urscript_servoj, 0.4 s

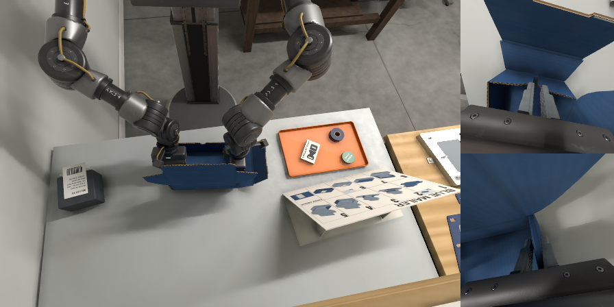R joints 74 7 -110 75 -51 -37 -28, 621 -63 40, 51 1 -86, 2 -100 0, 17. L joints 84 14 -113 70 -64 3 59, 587 163 77, 1 0 -100, 100 1 1, 14. Torso joints 822. Base. Camera 862 101 910, -35 5 -94, 2 100 4
servoj([1.2967, 0.1254, -1.9194, 1.3120, -0.8869, -0.6511, -0.4906]) # right
rq_move(216) # right
servoj([1.4728, 0.2375, -1.9801, 1.2265, -1.1238, 0.0441, 1.0303]) # left
rq_move(224) # left
set_torso([0.822])
set_base([0.000, 0.000, 0.0000])

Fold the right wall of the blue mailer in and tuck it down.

servoj([1.3031, 0.1348, -1.9159, 1.3204, -0.8966, -0.6387, -0.4940]) # right
rq_move(240) # right
servoj([1.4606, 0.2323, -1.9870, 1.2083, -1.1185, 0.0526, 1.0177]) # left
rq_move(223) # left
set_base([0.000, 0.000, -0.0002])
